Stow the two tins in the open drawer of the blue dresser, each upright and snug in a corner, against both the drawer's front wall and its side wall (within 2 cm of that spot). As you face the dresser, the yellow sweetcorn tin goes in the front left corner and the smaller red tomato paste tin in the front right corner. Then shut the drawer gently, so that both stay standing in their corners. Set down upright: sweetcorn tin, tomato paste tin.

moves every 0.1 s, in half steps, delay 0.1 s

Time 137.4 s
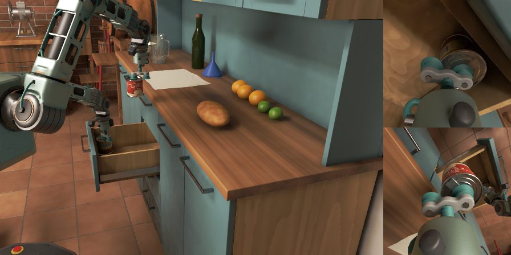C523 R445586582499600501401499488000e420505509 L392683641505600504424501565000e343593586

R406544528500478496500 L488514506e494522502
R418562525502478496500e479516534 L498510502e500520496
R430578523502476496500e483524540
R446588521502478496500e481532548 L500502500
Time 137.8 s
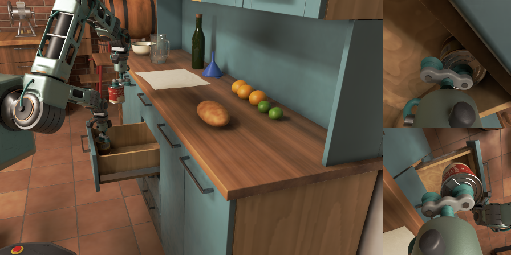C523 R429596588498600500404499474000e416507514 L391684642505600504424501565000e343596585

R456598519502480496500e481536552
R468602517502480496500e483542554
R474602514502480496500e485548554
R476604512502480496500e483552552
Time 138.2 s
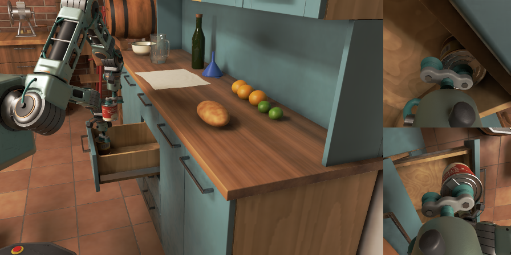C523 R420618592498600499409498459000e414516525 L391684642505600504424501565000e343596585

R476604514502480496500e481556552
R478594512504482496500e483554546
R480578510504484496500e483548538
R486554508504488496500e484534526
